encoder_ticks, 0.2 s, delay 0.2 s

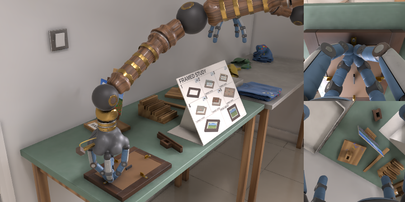R joints 37 64 -65 97 65 -115 -41, 717 -195 1131, 0 0 -100, 0 100 0, 195, tips 0 -110 179, 109 0 179, 0 109 179, -109 0 179. L joints 21 76 117 65 -88 -60 139, 509 790 814, -1 0 -100, 65 76 0, 0, tips 0 10 178, 12 -1 178, 0 -9 178, -7 -2 177. Torso joints 456. Base. Camera -210 1306 1433, 66 -65 -37, -70 -71 0
2466,2779,1309,3152,2783,734,1578,195,0,-110,179,109,0,179,0,109,179,-109,0,179,2292,2914,3379,2790,1048,1366,3628,0,0,10,178,12,-1,178,0,-9,178,-7,-2,177,456,0,0,2048

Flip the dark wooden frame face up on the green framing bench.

2467,2778,1309,3153,2783,735,1577,195,0,-110,179,109,0,179,0,109,179,-109,0,179,2229,2934,3368,2885,1085,1415,3592,0,0,-13,162,-23,0,152,0,26,151,24,0,152,456,0,0,2048
